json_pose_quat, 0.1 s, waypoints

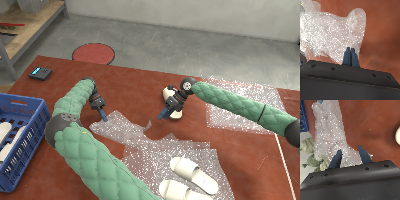R 752 371 100, -39 50 -77, 60 -50 -63, 50. L 744 678 18, -44 -52 -74, 48 56 -68, 2. Camera -11 397 1004, 69 4 -72, 13 -99 7
{"right": {"position": [0.752, 0.371, 0.100], "rotation": [0.327, -0.861, -0.381, 0.084], "gripper": 0.050}, "left": {"position": [0.744, 0.678, 0.018], "rotation": [0.126, -0.323, -0.874, 0.341], "gripper": 0.002}}

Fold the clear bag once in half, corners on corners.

{"right": {"position": [0.751, 0.364, 0.097], "rotation": [0.326, -0.864, -0.369, 0.104]}, "left": {"position": [0.745, 0.677, 0.013], "rotation": [0.123, -0.323, -0.875, 0.339], "gripper": 0.000}}
